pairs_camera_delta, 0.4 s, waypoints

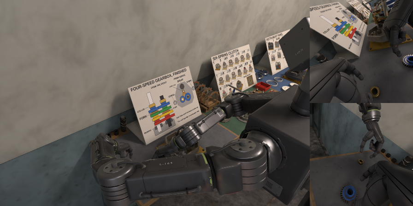R 25 273 967, -12 92 36, -93 -23 28, 30, tips 13 10 105, 13 68 105, 5 36 62, -9 34 56, -18 33 50. L -117 252 987, 20 85 49, -35 53 -77, 19, tips 13 -17 105, 13 -62 105, 5 -36 62, -8 -34 55, -18 -33 50. Base. Camera 825, 3 -82 -57

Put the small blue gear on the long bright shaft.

R: position x=-5 y=+37 z=+15 thumb thumb_x=+0 thumb_y=+0 thumb_z=+0 index index_x=+0 index_y=-1 index_z=+0 middle middle_x=-1 middle_y=+0 middle_z=+0 ring ring_x=+0 ring_y=-1 ring_z=+0 little little_x=+0 little_y=+0 little_z=+0 | L: position x=+0 y=+0 z=+0 grip=-1 thumb thumb_x=+0 thumb_y=+0 thumb_z=+0 index index_x=+0 index_y=+0 index_z=+0 middle middle_x=+0 middle_y=+0 middle_z=+0 ring ring_x=+0 ring_y=+0 ring_z=+0 little little_x=+0 little_y=+0 little_z=+0 | base forward=+0 left=+0 turn_left=+0.0
